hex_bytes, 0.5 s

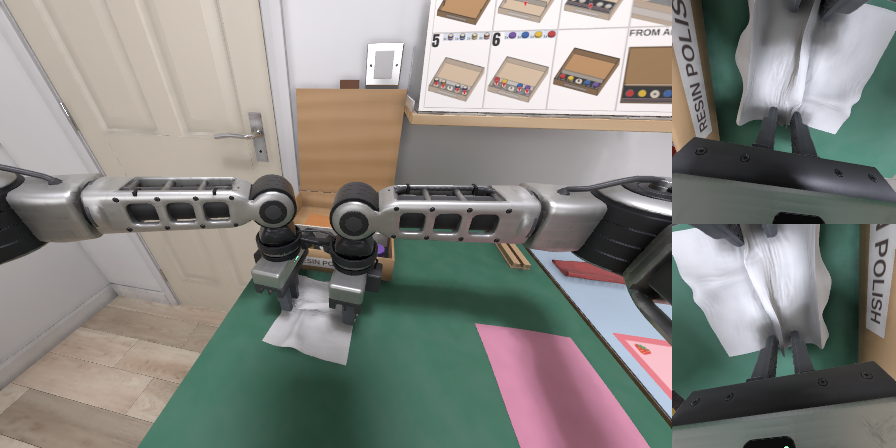R 26 353 254, 0 100 0, 25 0 97, 20. L -88 353 282, 0 100 0, -26 0 -97, 19. Base. Head 3 33. Camera 366, 0 55 84, 100 0 0

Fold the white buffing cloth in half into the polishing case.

80080480C7F7803802DB980280180D8008007F5D9E800800800800800
